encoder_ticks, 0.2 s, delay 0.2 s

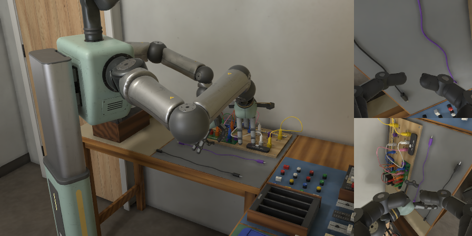R joints 110 101 -103 130 -53 8 -102, 478 -349 283, 55 44 -71, -48 -52 -70, 16, tips 0 -18 129, 23 102 130, 0 16 131, -23 102 129. L joints 83 -5 -100 78 -71 -13 -16, 506 -141 79, 16 -13 -98, 98 -11 17, 16, tips 0 18 129, 23 -101 131, 0 -16 131, -23 -102 129. Torso joints 777. Base. Camera -449 -1267 849, 51 76 -40, 82 -56 -3
3302,3197,880,3522,1444,2139,886,16,0,-18,129,23,102,130,0,16,131,-23,102,129,2994,1995,913,2937,1246,1902,1871,16,0,18,129,23,-101,131,0,-16,131,-23,-102,129,777,0,0,2048

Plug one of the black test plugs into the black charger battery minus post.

3300,3197,877,3522,1448,2137,885,16,0,-18,129,23,103,129,0,17,131,-23,102,129,2892,1954,978,2877,1353,1822,2004,17,0,18,129,23,-104,128,0,-16,131,-23,-102,130,779,0,0,2048
